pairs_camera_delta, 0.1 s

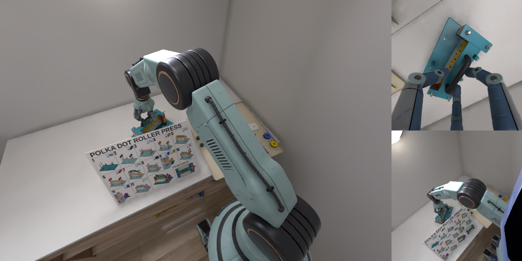R -252 -65 789, -12 55 83, -81 -53 24, 36, tips 0 -26 146, 22 14 147, -23 13 147. Base. Head -26 54. Camera 732, 0 -58 -81

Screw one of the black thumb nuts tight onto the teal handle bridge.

position x=+2 y=-5 z=-3 grip=-1 thumb thumb_x=+0 thumb_y=-1 thumb_z=+0 index index_x=-1 index_y=-1 index_z=+0 middle middle_x=+0 middle_y=+0 middle_z=+0 | base forward=+0 left=+0 turn_left=+0.0
